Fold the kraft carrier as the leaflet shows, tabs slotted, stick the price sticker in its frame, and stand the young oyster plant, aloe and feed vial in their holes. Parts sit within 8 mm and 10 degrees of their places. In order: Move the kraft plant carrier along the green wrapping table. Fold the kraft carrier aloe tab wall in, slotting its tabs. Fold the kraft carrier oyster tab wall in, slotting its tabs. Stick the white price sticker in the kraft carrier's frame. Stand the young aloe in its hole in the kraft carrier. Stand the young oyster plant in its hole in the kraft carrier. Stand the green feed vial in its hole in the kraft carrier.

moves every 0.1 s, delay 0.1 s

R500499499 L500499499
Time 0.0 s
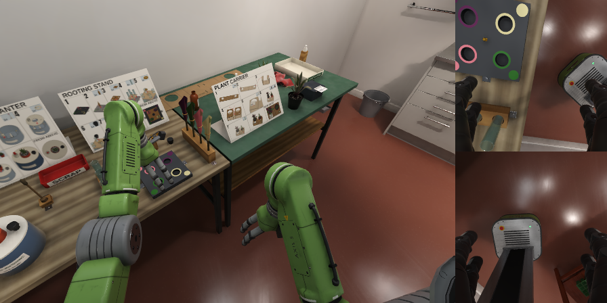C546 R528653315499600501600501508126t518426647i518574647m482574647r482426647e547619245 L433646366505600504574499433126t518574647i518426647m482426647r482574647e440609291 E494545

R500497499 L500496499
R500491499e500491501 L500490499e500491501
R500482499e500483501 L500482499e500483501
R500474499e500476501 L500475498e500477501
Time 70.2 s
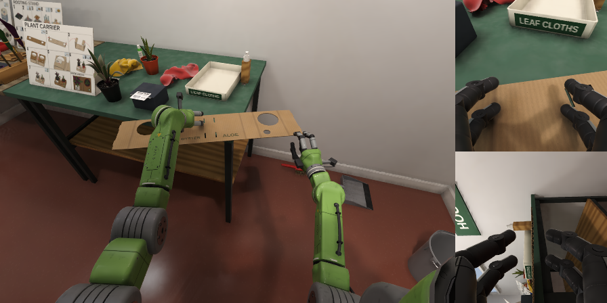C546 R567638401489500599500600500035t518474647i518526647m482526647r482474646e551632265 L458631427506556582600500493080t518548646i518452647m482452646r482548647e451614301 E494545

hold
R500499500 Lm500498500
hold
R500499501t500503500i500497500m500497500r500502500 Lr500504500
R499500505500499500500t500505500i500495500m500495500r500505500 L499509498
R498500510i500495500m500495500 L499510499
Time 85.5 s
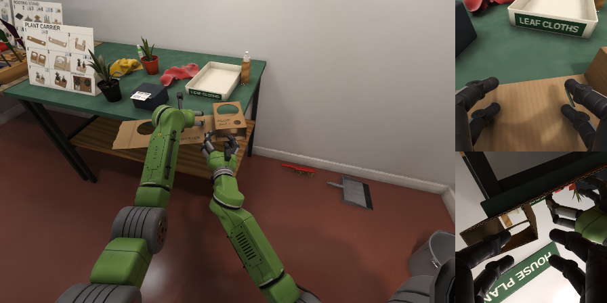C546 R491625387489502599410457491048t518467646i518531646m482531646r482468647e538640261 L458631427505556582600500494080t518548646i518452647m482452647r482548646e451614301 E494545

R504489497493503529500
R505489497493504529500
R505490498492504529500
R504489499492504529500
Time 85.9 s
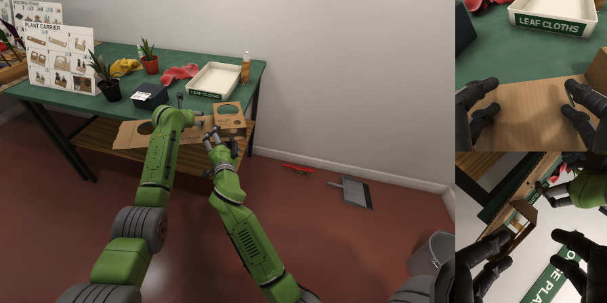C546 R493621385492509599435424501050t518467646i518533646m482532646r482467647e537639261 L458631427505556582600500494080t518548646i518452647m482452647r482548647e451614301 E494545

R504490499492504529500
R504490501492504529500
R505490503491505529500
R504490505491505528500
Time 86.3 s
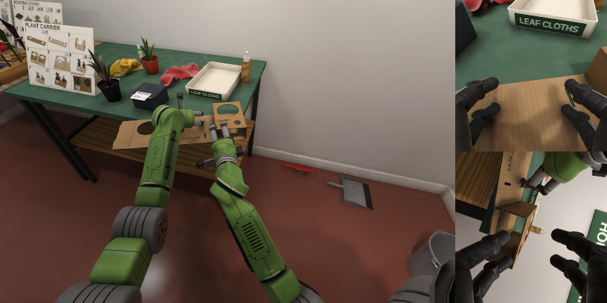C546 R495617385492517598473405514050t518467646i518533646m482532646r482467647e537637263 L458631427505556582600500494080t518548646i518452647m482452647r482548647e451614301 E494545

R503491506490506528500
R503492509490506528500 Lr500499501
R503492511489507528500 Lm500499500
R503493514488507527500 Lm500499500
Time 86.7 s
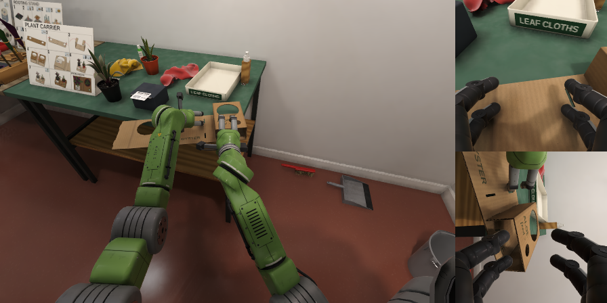C546 R496613388491526596514405527050t518467646i518533646m482532646r482467647e535633268 L458631427505556582600500494080t518548646i518452647m482452647r482548647e451614301 E494545

R503492516488507526500 Lm500501500
R502493518487508526500 Lm500501500
R502494520486508526500
R502493520486508526500
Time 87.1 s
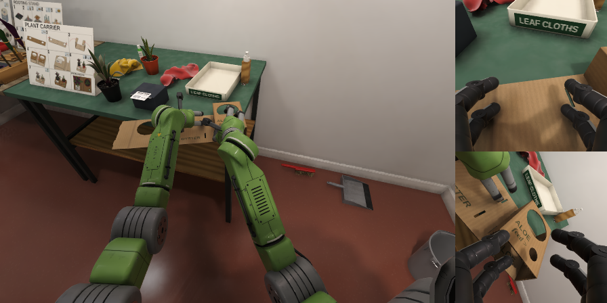C546 R497611394489539591551423539050t518467646i518533646m482532646r482467647e532627277 L458631427506556582600500493080t518548646i518452647m482452646r482548647e451614301 E494545

R503494520487508526500 Lr500499500
R503493520487508526500
R503494520487508527500
R502495520487508527500
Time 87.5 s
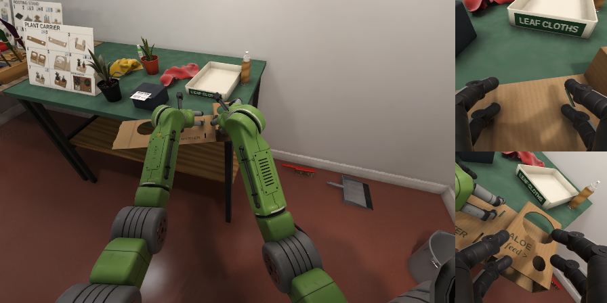C546 R498609402482550585579456543050t518467646i518533646m482532646r482467647e531619288 L458631427506556582600500493080t518548646i518452647m482452646r482548647e451614301 E494545

R502498521487507525500
R502505522489506520500
R501514521493504514500
R499518517497502508500
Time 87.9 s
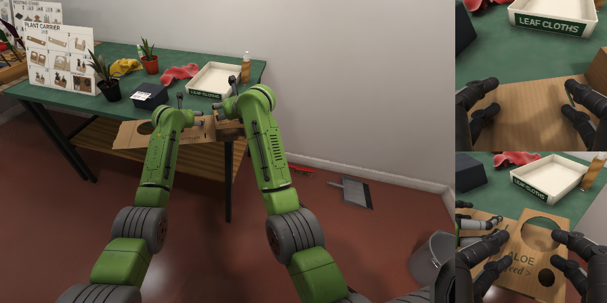C546 R498608411472557577592493538050t518467646i518533646m482532646r482467647e533611297 L458631427505556582600500494080t518548646i518452647m482452646r482548647e451614301 E494545

R499518511
R499514505500500500500
R499512501 Lm500501501
R499510500
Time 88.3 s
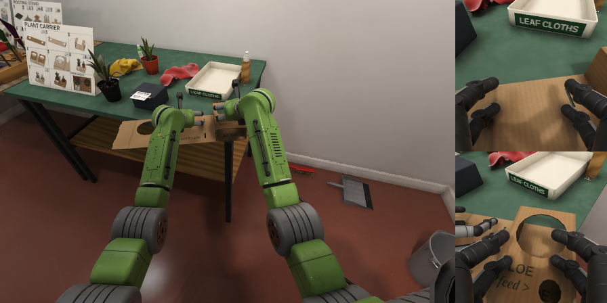C546 R498615416469557576593501537050t518467646i518533646m482532646r482467647e533611300 L458631427505556582600500494080t518548646i518452647m482452646r482548646e451614300 E494545

R500510500
R500510500m500501501
hold
hold
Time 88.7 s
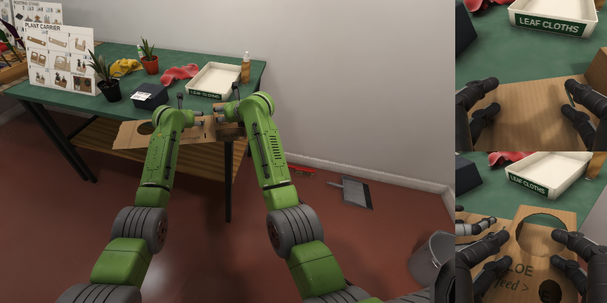C546 R498616416469556577593500537050t518467646i518533646m482532646r482467647e533613300 L458631427505556583600500494080t518548646i518452647m482452647r482548647e451615301 E494545

L498499496t500495500i500505500m500505500r500494500
L495487492499500499500t500489500i500511500m500511500r500489500
L490475487501498496500t500489500i500512500m500511500r500488500
Rm500502502 L485469483503496491500t500489500i500512500m500512500r500488500
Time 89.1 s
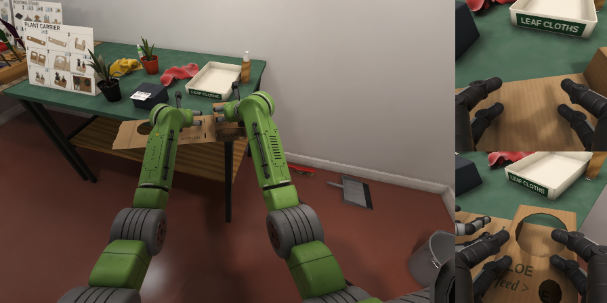C546 R498616416470557577593500537050t518467646i518533646m482532646r482467646e533612299 L456628425505557582600499494066t518541646i518459647m482458647r482541647e450615300 E494545

L478480477505493483500t500489500i500512500m500512500r500488500
L471491474508490476500t500496501i500503500m500504500r500496500
L468499473509489473500t500491498i500515497m500515497r500486497
Rm500503501r500501500 L468500473510489472500t500498500i500503500m500503500r500498500
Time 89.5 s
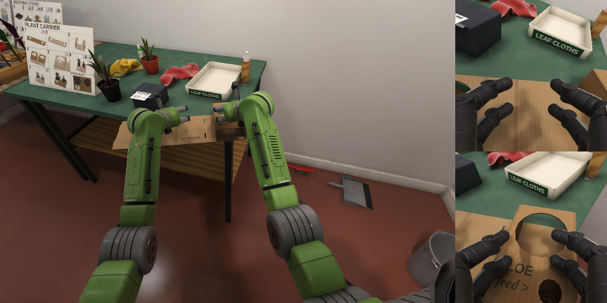C546 R498616416470557577593500536050t518467646i518533646m482532646r482467647e533612299 L447621415509547588596474504046t518531647i518469647m482469647r482531647e446620292 E494545

L468501473510489472500t500494498i500508498m500508498r500492498
R500510500 L468501473509488472500t500482495i500523492m500523492r500477492
L468500473509488472500t500499500i500502500m500502500r500498500
Rm500503501 L469501473510488472500t500504502i500493502m500494502r500506502
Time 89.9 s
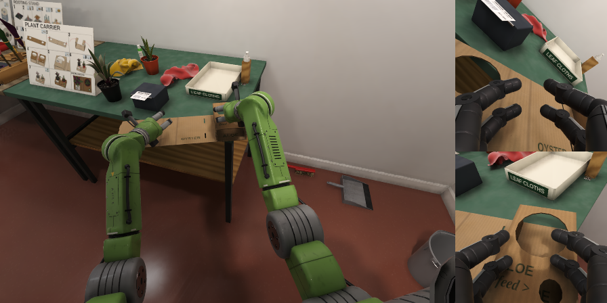C546 R498616416470557577593500536050t518467646i518533646m482533646r482467647e534612300 L434620405510532594577438513015t518518643i518486643m482486643r482514642e441630278 E494545

Rm500503502 L469501473510488472500
L469501473510488472500i500492502r500507502
L470501474510489472500
L470502474510489472500
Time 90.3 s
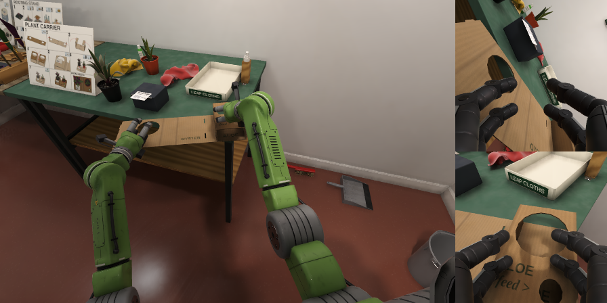C546 R498616416470557577593500536050t518467646i518533646m482532647r482467647e534612300 L421620393503515599544411512035t518526646i518474646m482475646r482525646e440637264 E494545

Rm500504501 L469504475510488473500
L469508476509489475500
L473516482507492482500
L478523489504495488500
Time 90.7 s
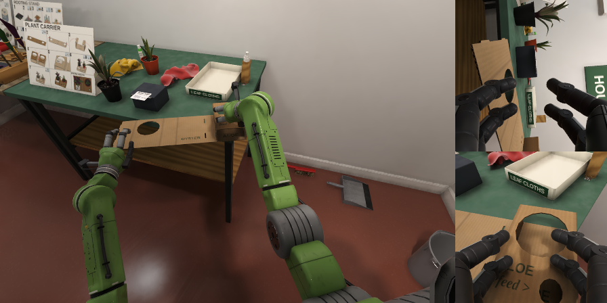C546 R498616416470557577593500536050t518467646i518533646m482533647r482467646e534612300 L408622383492503600507400504036t518526646i518474647m482475646r482526646e441640253 E494545

L483527495502497494500
L486526499
Rr500499500 L489525500
L491523500
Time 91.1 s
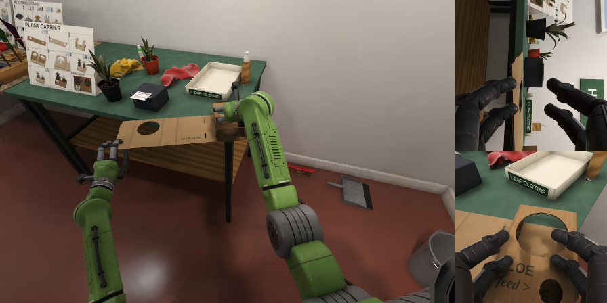C546 R498616416470557577593500537050t518467646i518533646m482533647r482468646e534612300 L401632381488501599500400501036t518526646i518474647m482475646r482526646e441643251 E494545

L495514500
hold
Rr500499501 L500500500
Rm500504501
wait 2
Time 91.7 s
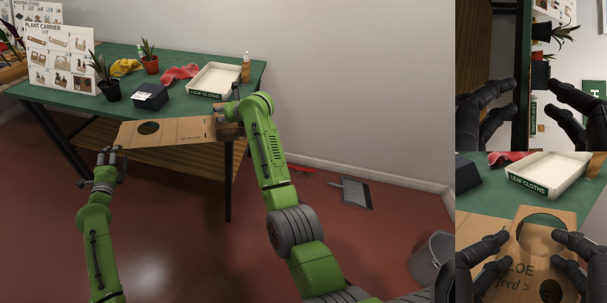C546 R498616416470557577593500537050t518467646i518533646m482533647r482468647e534612300 L399637381488501599500400501036t518526646i518474647m482475646r482526646e441645251 E494545

hold
L502501501
Rr500498500 L502501502
hold
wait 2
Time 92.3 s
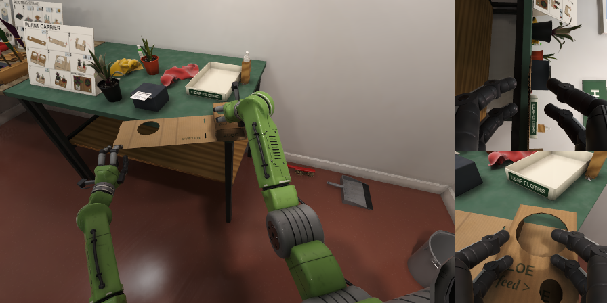C546 R498616416470557577593500537050t518467646i518533646m482533646r482467646e534612300 L399638382488501599500400501036t518526646i518474647m482475646r482526646e441645251 E494545

Rm500505502r500498501 L500500507t500495500i500505500m500504500r500495500
L499501514
Rr500497501 L499501518501500500500t500495500i500505500m500504500
L499501517501499500500t500495500i500505500m500504500r500495500
L499501511t500495500i500505500m500504500r500495500
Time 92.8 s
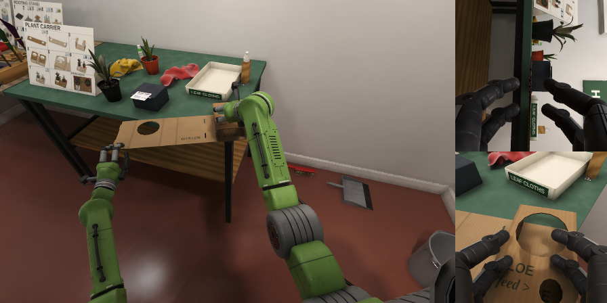C546 R498616416470557577593500537050t518467646i518533646m482533647r482467647e534612300 L398638386488501599500400501027t518521646i518478647m482478646r482521646e439644255 E494545

L500500504t500495500i500505500m500504500
Rm500505501 Lt500495500i500505500m500504500r500495500
Rr500497500 Lt500495500i500505500m500504500r500495500
Lt500495500i500505500m500504500r500495500
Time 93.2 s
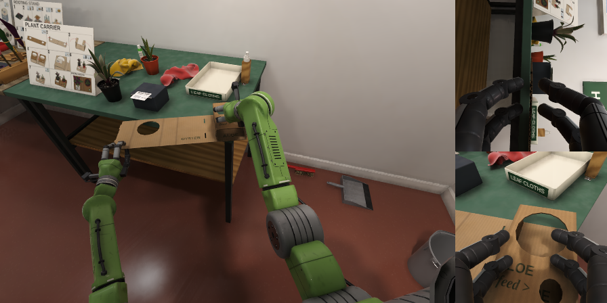C546 R498616416470557577593500537050t518467646i518533646m482533647r482467647e534612300 L398638389487500599500400500015t518515646i518484647m482482646r482516646e439644257 E494545

Lt500495500i500505500m500504500r500495500
Lt500495500i500505500m500504500r500495500
Lt500495500i500505500m500504500r500495500
Rm500506501 Lt500495500i500506500m500504500r500495500
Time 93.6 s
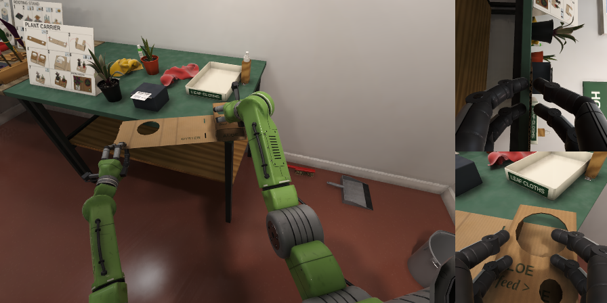C546 R498616416470557577593500536050t518467646i518533646m482533647r482467647e534612300 L398638389487500599500400500003t518509646i518489647m482487646r482511647e439644257 E494545

Lt500501500i500501500m500505500r500495500
Lt500501500
Lm500502500r500500499
L501499500500500501500t500485493i500521490m500517491r500481490
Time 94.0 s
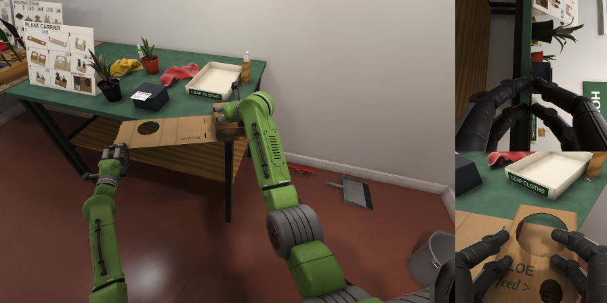C546 R498616416470557577593500537050t518467646i518533646m482533646r482467646e534612300 L398638389487500599500400500002t518508647i518491648m482491647r482507648e439644257 E494545

L501497501499501508500t500473485i500537476m500534478r500465476
L501495501498501515500t500466476i500546462m500543464r500455462
L501493500498500520500t500468477m500542465r500456463
L502493500498500521500i500546462m500542466
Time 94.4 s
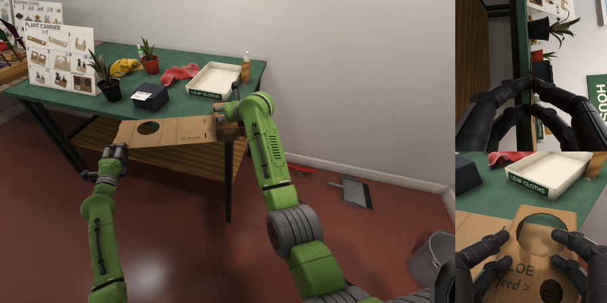C546 R498616416470557577593500537050t518467646i518533646m482533646r482467646e534612300 L398637389488500599513401502000t519504646i518493646m482493645r482505646e438644257 E494545

Rr500497501 L502492500498500520500r500457464
L502493500497500520500m500541467
L503492500497500520500
L503492501497501520500
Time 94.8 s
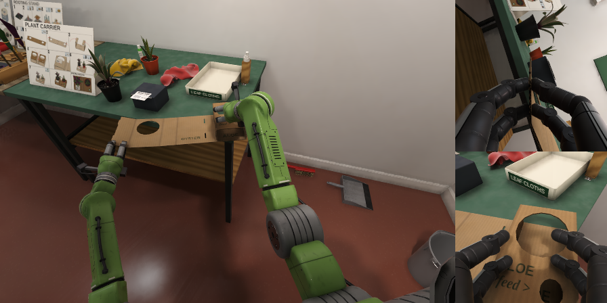C546 R498616416470556577593500537050t518467646i518533646m482533646r482467647e534612300 L399634389488500599541409505000t519504646i518492646m482494645r482506646e438644258 E494545

L503492501498501520500
Rm500505502 L504492500498500521500
L504492500498500521500
L505492500497500521500
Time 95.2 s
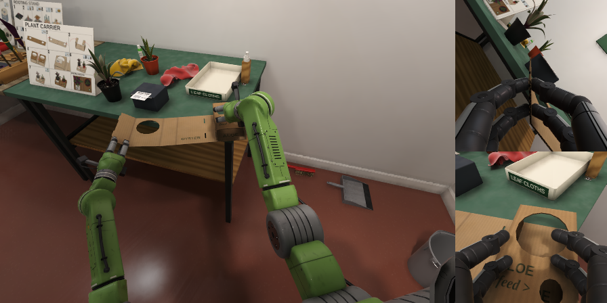C546 R498616416470556577593500537050t518467646i518533646m482533646r482467647e534612300 L400630389488500599565424508000t519504645i518492647m482494645r482506646e439644258 E494545

Rr500497500 L505493501497500520500
L505493501497500520500
Rm500506501 L505493501498501520500
L506492501498501521500
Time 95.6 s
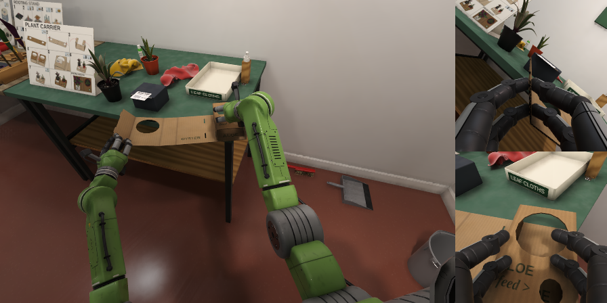C546 R498616416470556577593500537050t518467646i518533646m482533647r482466647e534612300 L402628389488500599583446510000t519504645i518492646m482494645r482506646e439644258 E494545

L506492501497500521500
L507491501497500520500
Rr500499500 L507492501497500520500
L507492501498500520500
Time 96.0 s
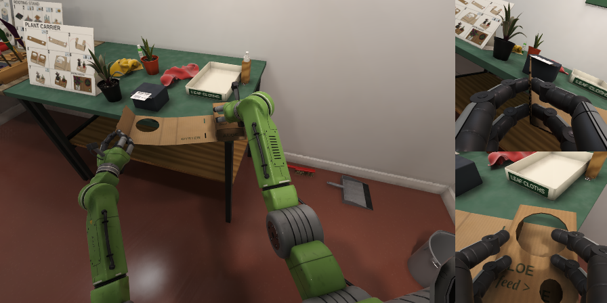C546 R498616416470556577593500537050t518467646i518533646m482533647r482466647e534612300 L404624390488500599595471512000t519504645i518492646m482494645r482506646e439644258 E494545

L508492501498500520500
L508492501497500520500
L508492501497501521500
L509493501497501521500
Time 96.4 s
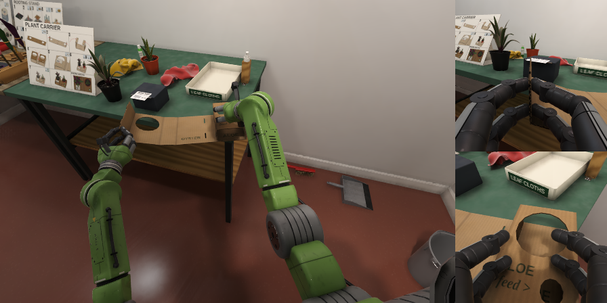C546 R498616416470556577593500537050t518467646i518533646m482533647r482466646e534613300 L407621390488500599599500512000t519504645i518492646m482494645r482506646e440644259 E494545

L509493501498500520500
Rr500500501 L510492501498500520500
Re501501500 L511490501497500520500e501503504
L512488502497500520500
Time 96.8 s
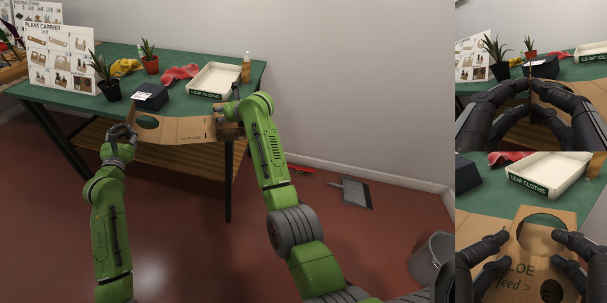C546 R498616416470557577593500537050t518467646i518533646m482534647r482467647e534612300 L410618390488500599595528512000t519504645i518492646m482493645r482505646e441644259 E494545

L513488502497500520500
L515486502498500520500
L516487502497500520500
L517486502497501520500
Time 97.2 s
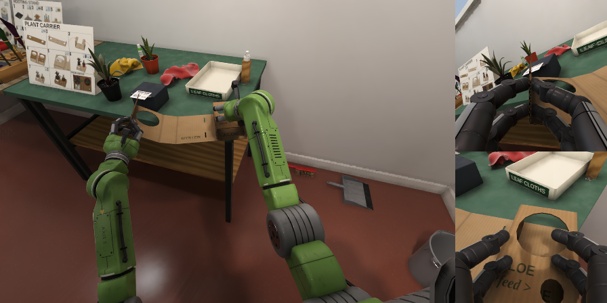C546 R498615416470557577593500537050t518467646i518533646m482534647r482467647e534611300 L415612391488500599583554511000t519504645i518492646m482493645r482505646e442643261 E494545

Rm500504501r500499500 L517486502497501520500
L518486502498500520500
L518487502498500520500
L519488503498500520500t500470478i500546461m500541468
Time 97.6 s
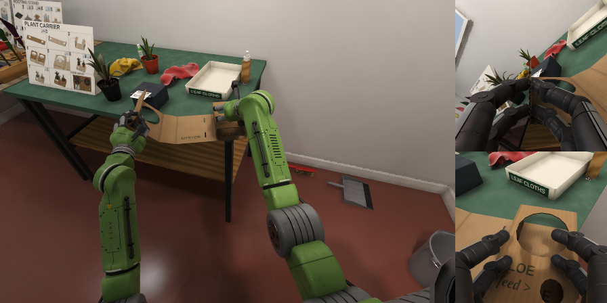C546 R498615416470556577593500537050t518467646i518533646m482534647r482467647e534611300 L422606392488500599565576508000t519504645i518492646m482493645r482505646e443642263 E494545

L520489503497500520500
L521489503497500520500
L522491503497500520500
Rm500504501 L523492503498500520500
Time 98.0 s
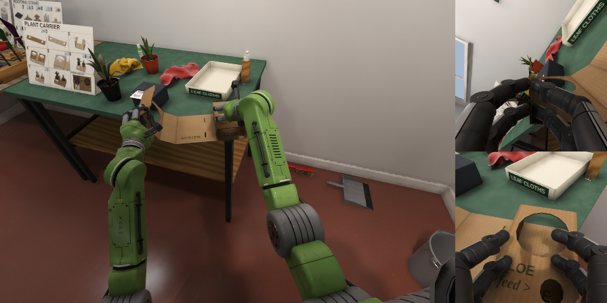C546 R498615416470556577593500537050t518467646i518533646m482534647r482467647e534611300 L430602393488500599541591505000t519504645i518493646m482494645r482505646e445641265 E494545

L524494503498500520500
L525494503497500520500
Rr500501500 L525496503497500520500
L525497503497500520500
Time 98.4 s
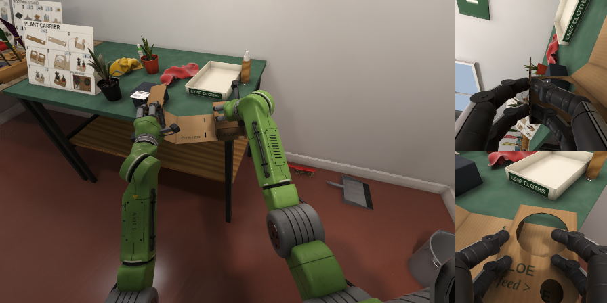C546 R498615416470556577593500537050t518467646i518533646m482533647r482467647e534611300 L440599394488500599514599502000t519504645i518493646m482494645r482505646e447641267 E494545

Rm500503501 L525499503497501520500
L525500503498501520500
L525502503498500520500
L525504503498500520500
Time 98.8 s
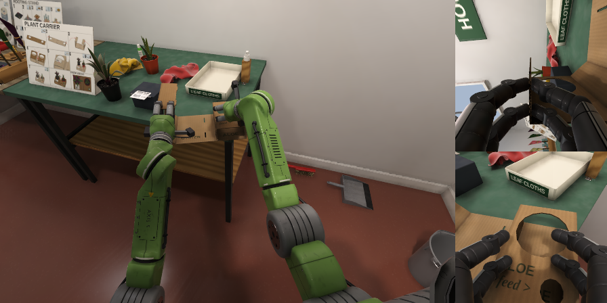C546 R498615416470556577593500537050t518467646i518533646m482533647r482467647e534611300 L449599395488500599486599499000t519504645i518493646m482493645r482505646e450640268 E494545

L525506502497500520500
L524507502497500520500
L522508502497500520500
Rm500503502 L521510502498500520500
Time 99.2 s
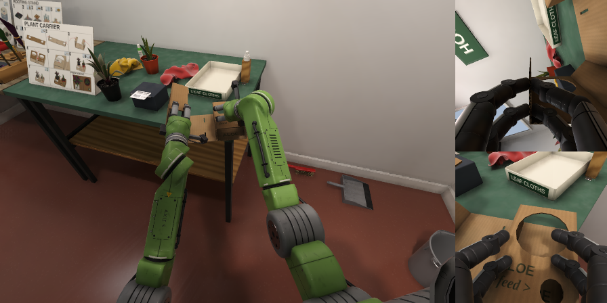C546 R498615416470556577593500537050t518467646i518533646m482533646r482467647e534611299 L459601396488500599458591495000t519504645i518493646m482494645r482505646e454640269 E494545

L521512502498500520500
L520513502498500520500
L519514502497500520500
L518515502497500520500
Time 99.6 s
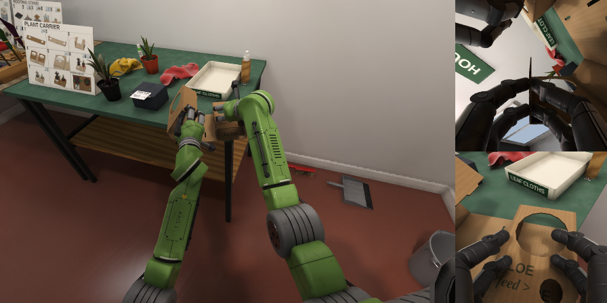C546 R498615416470556577593500537050t518467646i518533646m482533647r482466647e534611299 L467606397488500599435575492000t519504645i518493646m482493645r482505646e456640269 E494545

L516516502497500520500
Rm500504501r500502500 L514518501498501520500
L513518501498501520500t500470479m500540469r500456463
L511519501497500520500
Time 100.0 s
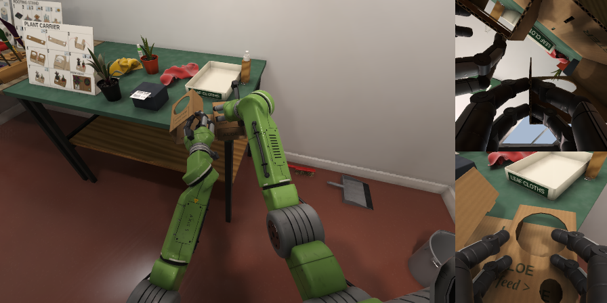C546 R498615416470556577593500537050t518467646i518533646m482533647r482467647e533611299 L473613398488500599416554490000t519504645i518493646m482493645r482505646e458641268 E494545

L509518501497500520500
L507518500498500519500
L505516500498500518500
Rm500504500 L503515500498500518500
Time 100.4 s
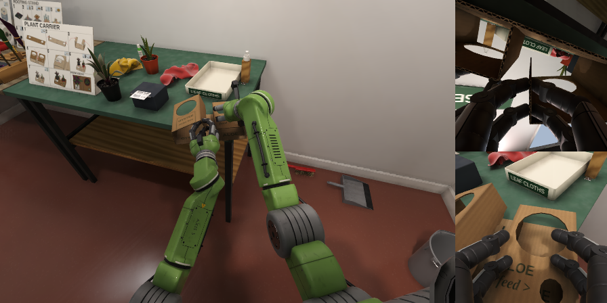C546 R498615416470556577593500537050t518467646i518533646m482533647r482467647e533611299 L477620398488500599405528489000t519504645i518493646m482493645r482505646e459642267 E494545

L501513500498500517500
L499512499498500516500
Rr500501500 L499511499498500514500
Rm500503501 L498511499499500512500
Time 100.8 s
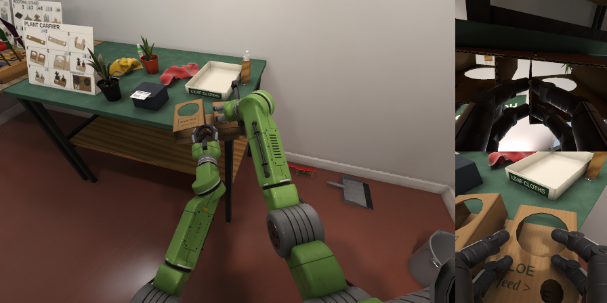C546 R498615416469556577593500537050t518467646i518533646m482534646r482467646e533611299 L477625398488500599401505488000t519504645i518493646m482493645r482505646e459642266 E494545

L499507499499500507500
hold
hold
Li500547460
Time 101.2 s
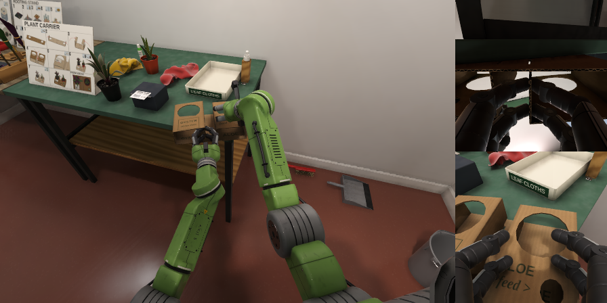C546 R498615416469556577593500537050t518467646i518533646m482534646r482468646e534611299 L477628398488500599401497488000t519504645i518493646m482493645r482505646e458643265 E494545

L500501500
Rr500500499 L501502500
Rm500502502r500499500 L501502500501499501500
Rr500499500
Rr500500501 L500501500
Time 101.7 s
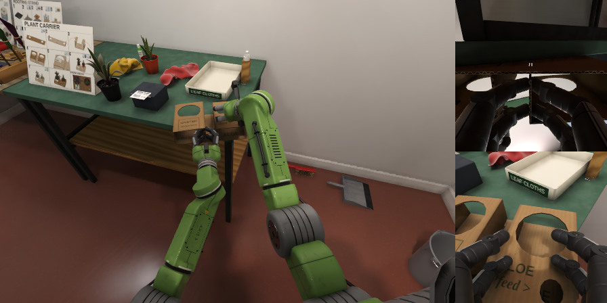C546 R498615416470556577593500537050t518467646i518533646m482533646r482467646e534611299 L477628398487500599401496487000t519504645i518493646m482493645r482505646e458643265 E494545

L500502500500500500500
L500503500
L500503500
L500503500
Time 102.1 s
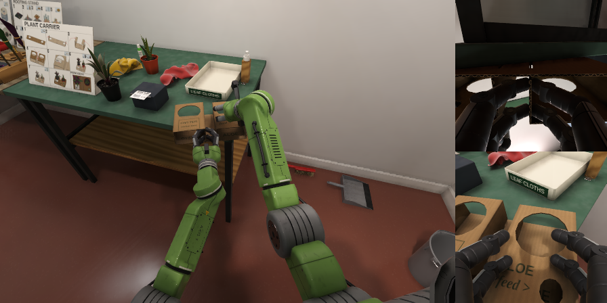C546 R498615416470556577593500537050t518467646i518533646m482533647r482467647e533611300 L477629399487500599401497487000t519504645i518493646m482493645r482505646e458643266 E494545

Rm500504501 L500503500
L500503500
hold
hold
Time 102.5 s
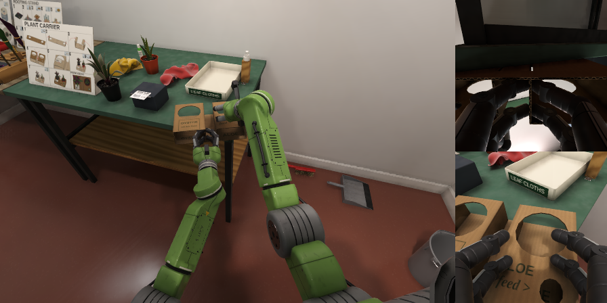C546 R498615416470556577593500537050t518467646i518533646m482533647r482467647e533611300 L477630399487500599401497487000t519504646i518493646m482493645r482505646e458643266 E494545

hold
Lt500484491i500528484m500523488r500474485
Lt500499500i500501500m500501500r500499500
L499502500t500501500i500499500m500499500r500501500
Rm500504500 Lt500501500i500499500m500499500r500501500
Rr500500499 Lt500501499i500499499m500499499r500501499
Lt500502499i500499499m500499499r500502499
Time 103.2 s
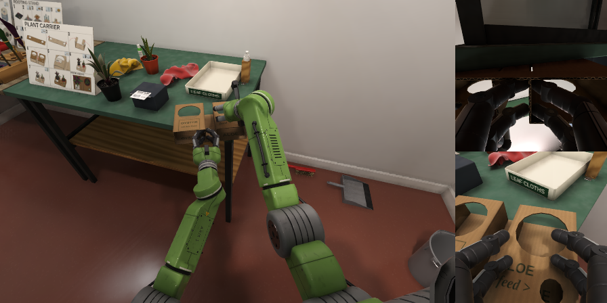C546 R498615416470556577593500537050t518467646i518533646m482533647r482467647e533611300 L477630399487499599401497487001t519507646i518490647m482491646r482508647e458643265 E494545

Rm500503501r500499500 Lt500508500i500494500m500493500r500508500
Li500493499m500492500
Li500493500
Lm500499500r500502500
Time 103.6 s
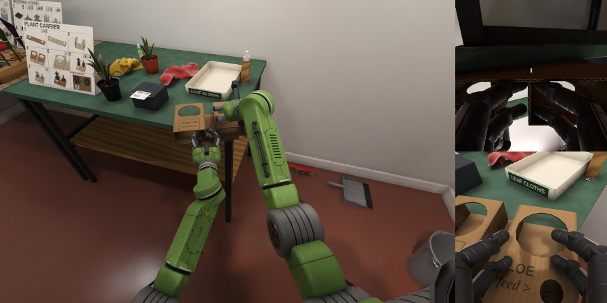C546 R498615416470556577593500537050t518467646i518533646m482533646r482467646e534611300 L477630398487500599401496487010t519513646i518487646m482486646r482513646e458643265 E494545

Li500496501m500501501
L501499500
hold
L500499500
